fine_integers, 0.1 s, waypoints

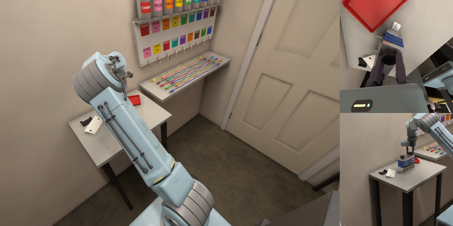R 642 -151 121, 0 0 -100, -80 -61 0, 27. Base. Camera -1 127 635, 52 -50 -69, -70 -72 0
64150,-15101,12056,28155,-13933,-69,2678,0,0,0

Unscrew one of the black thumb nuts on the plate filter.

64725,-15657,12056,30847,-6274,-25,0,-25,0,-1
